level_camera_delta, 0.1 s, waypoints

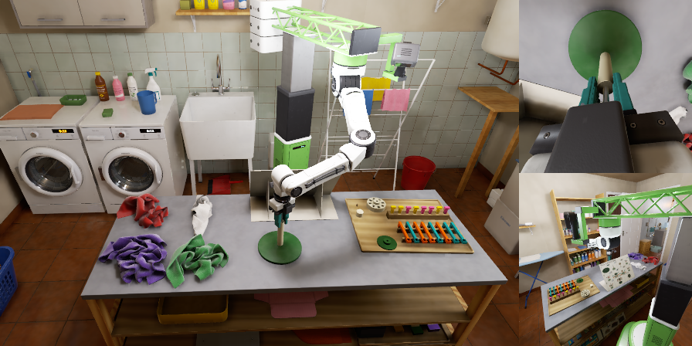R 93 923 1012, 0 100 0, -82 0 -57, 25. Base. Camera 1074, 0 56 83, 100 0 0

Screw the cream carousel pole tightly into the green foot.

R500500500500532500495 B500500500
